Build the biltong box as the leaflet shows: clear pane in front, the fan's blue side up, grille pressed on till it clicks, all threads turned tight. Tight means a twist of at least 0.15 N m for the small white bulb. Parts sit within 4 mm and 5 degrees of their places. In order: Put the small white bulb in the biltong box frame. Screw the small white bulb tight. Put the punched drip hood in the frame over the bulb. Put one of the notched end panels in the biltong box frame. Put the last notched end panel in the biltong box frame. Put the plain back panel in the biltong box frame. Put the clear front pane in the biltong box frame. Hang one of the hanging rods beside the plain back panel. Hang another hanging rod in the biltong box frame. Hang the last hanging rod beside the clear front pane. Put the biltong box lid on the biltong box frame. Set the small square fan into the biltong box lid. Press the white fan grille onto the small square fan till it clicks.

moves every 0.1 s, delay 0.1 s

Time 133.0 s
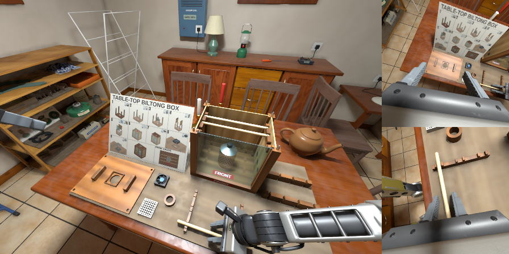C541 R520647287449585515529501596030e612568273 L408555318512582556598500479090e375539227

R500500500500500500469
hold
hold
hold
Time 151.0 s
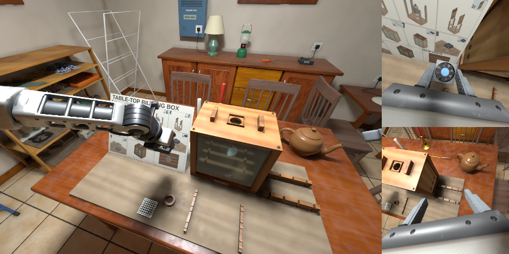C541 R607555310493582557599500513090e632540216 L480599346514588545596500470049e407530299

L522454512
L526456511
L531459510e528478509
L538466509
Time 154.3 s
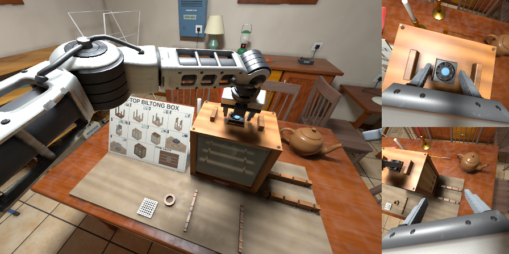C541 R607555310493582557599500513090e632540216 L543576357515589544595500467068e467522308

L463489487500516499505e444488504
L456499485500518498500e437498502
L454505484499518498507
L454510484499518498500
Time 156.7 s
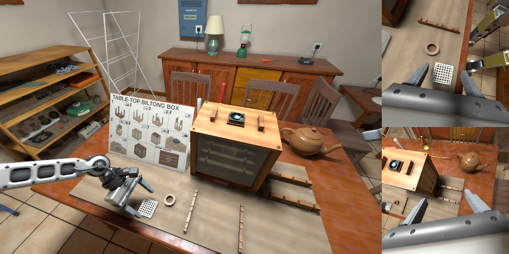C541 R607555310493582557599500513090e632540216 L464638307555582483471500404077e388555276

L500500500
L500502500
L500512501
L500523501
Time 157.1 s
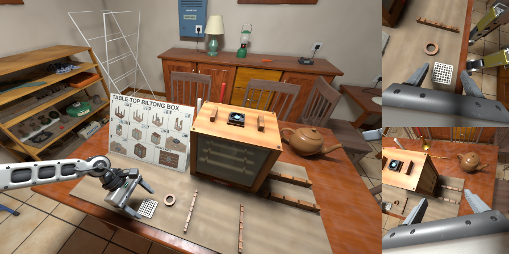C541 R607555310493582557599500513090e632540216 L464639307555582483471500404077e388555276

L500524501
L500519500500500501500e507507506
L500510500
L500503501500500500500
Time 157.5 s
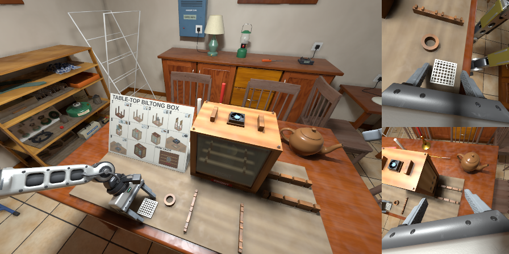C541 R607555310493582557599500513090e632540216 L464649307554582483471500404077e392559278

hold
L500500500500500500460
L500500500500500500460
L500500500500500500460
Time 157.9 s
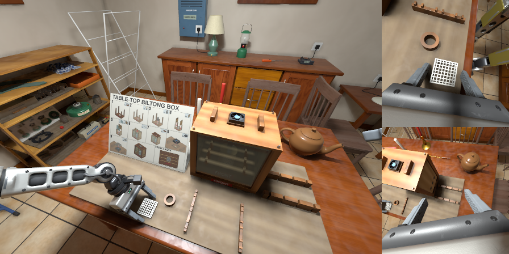C541 R607555310493582557599500513090e632540216 L464649307555582483471500404065e392560278

L500500499500500500490
L500496500500500500490
L500477500500500500490
L501457502500498500500
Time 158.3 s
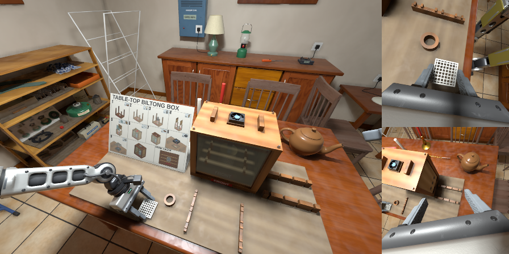C541 R607555310493582557599500513090e632540216 L464648307555582483471500404055e391559278

L507449508500492501500
L512450514500486501500
L516452519500484501500
L518453521500483500500
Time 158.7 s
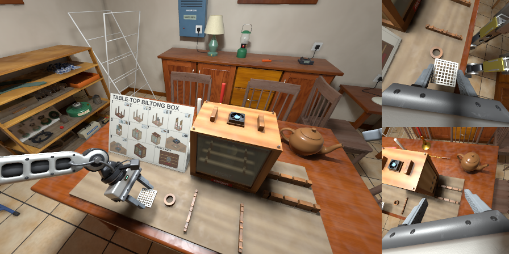C541 R607555310493582557599500513090e632540216 L467626311555583491485500401055e386548276

L519454522500483500500e502482508
L520454522500483501500
L521455522500483501500
L522455522501483501500
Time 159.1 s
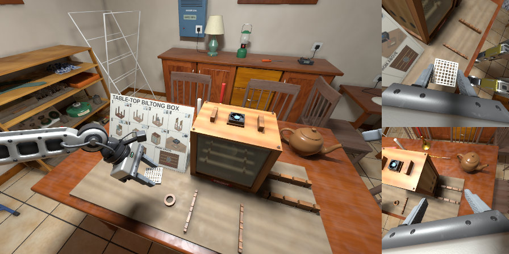C541 R607555310493582557599500513090e632540216 L474608320555583504507500400055e387543278

L523456522501483501500
L524457521500483500500
L527458521500482500500e521480523
L530460520500482501500e528475527
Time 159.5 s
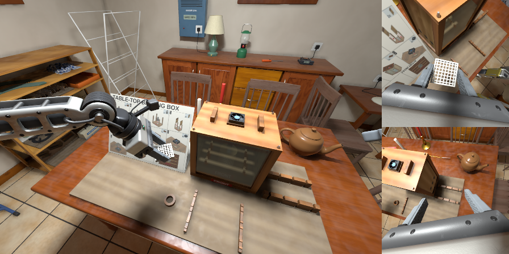C541 R607555310493582557599500513090e632540216 L486587330551584520535501406055e395534289

L534465520500482501500
L538470520501481501500
L542477519501481501500
L545483519501481501500
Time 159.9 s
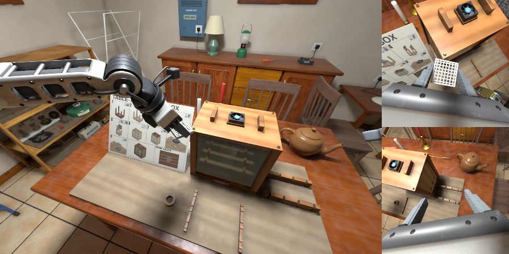C541 R607555310493582557599500513090e632540216 L499573338543585531556502417055e407526298

L547488520501481501500
L548491520500481500500
L548494519500481500500
L547497520501481501500
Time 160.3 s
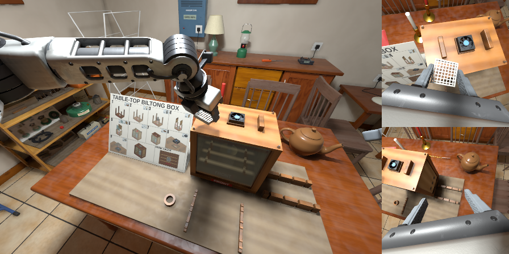C541 R607555310493582557599500513090e632540216 L521567348529585543579504439055e438520310

L546501519501482501500
L544505519501482501500
L533513514501485501500
L521519509501489500500
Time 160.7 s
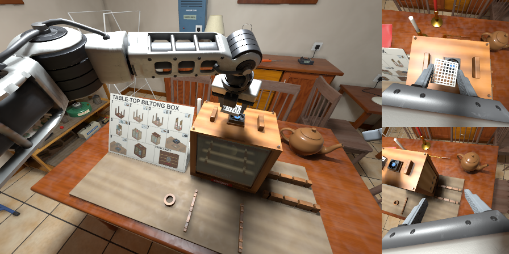C541 R607555310493582557599500513090e632540216 L539567355516585549591506460055e460520309

L510514505
L502506502500499500500
hold
hold
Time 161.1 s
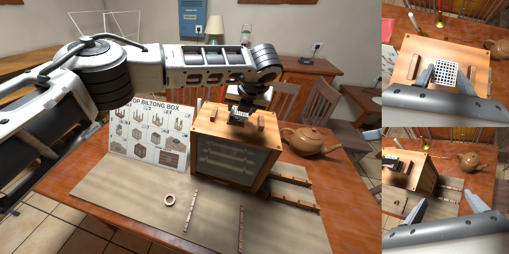C541 R606555310493582557599500513090e632540216 L545573357511585551595506469055e470523308

L500502500
L500504500
L500505501
L500505500
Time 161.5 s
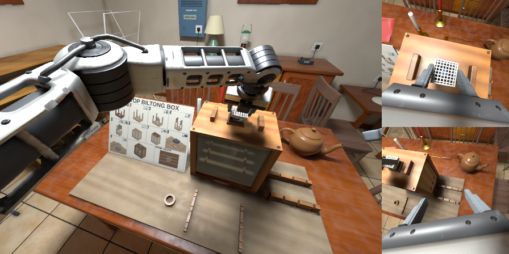C541 R607555310493582557599500513090e632540216 L544574357511585551595506469055e470523308

L499505500
L499504500500499500500
L498503500
L498501499
